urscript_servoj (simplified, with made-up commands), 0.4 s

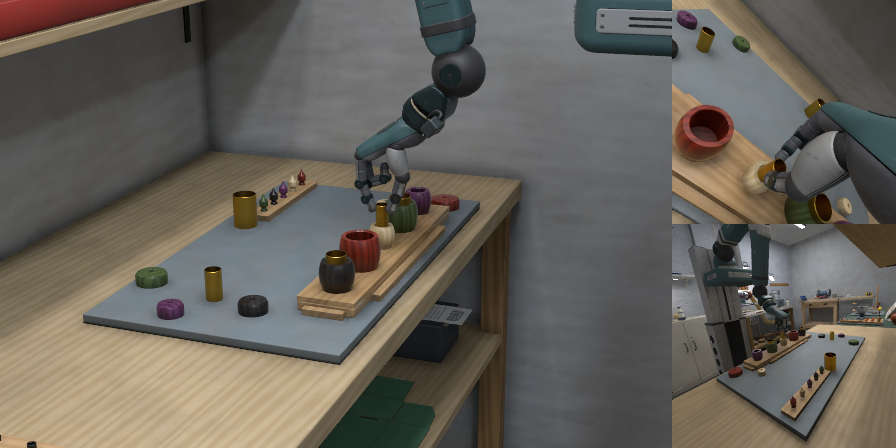R joints 3 67 127 -51 0, 449 -6 103, 0 0 -100, 100 -5 0, 6, tips 15 32 124, 16 61 125, 7 45 63. Torso joints 844. Base. Camera -90 1494 623, 36 -88 -33, -93 -37 -2
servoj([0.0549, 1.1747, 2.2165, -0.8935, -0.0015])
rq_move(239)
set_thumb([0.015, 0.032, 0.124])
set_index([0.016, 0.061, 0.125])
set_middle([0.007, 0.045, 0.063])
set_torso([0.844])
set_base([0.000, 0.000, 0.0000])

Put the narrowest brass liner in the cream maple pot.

servoj([0.0564, 1.2242, 2.1794, -0.9063, -0.0027])
rq_move(245)
set_thumb([0.015, 0.032, 0.123])
set_index([0.015, 0.060, 0.125])
set_base([0.000, 0.000, 0.0006])
